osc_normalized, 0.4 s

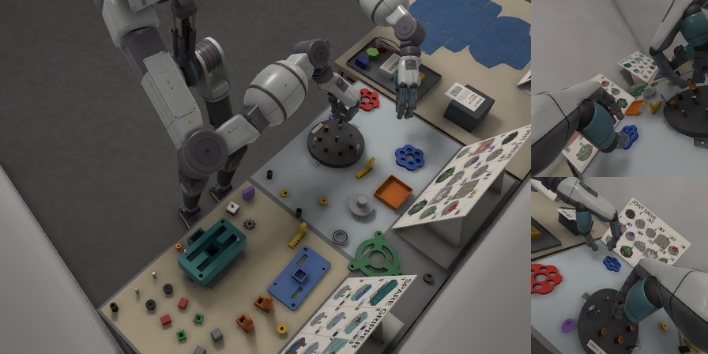R 464 229 964, 4 2 -100, 95 32 4, 0, tips 21 43 153, 24 72 155, 9 55 79. L 569 389 968, 35 -32 -88, -66 58 -47, 30, tips 21 -33 153, 30 -83 155, 6 -83 155. Base. Camera 1111 -699 2249, -41 38 -83, 65 76 3

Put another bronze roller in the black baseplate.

[-0.050, 0.094, -0.204, -0.007, 0.002, 0.026, 1.00, 0.000, 0.000, 0.000, 0.000, 0.000, 0.000, 0.000, 0.006, -0.006, 0.000, 0.000, 0.000, 0.000, 0.000, 0.000, 0.50, 0.000, 0.000, 0.000, 0.000, 0.000, 0.000, 0.000, 0.000, 0.000, 0.000, 0.000, 0.000]
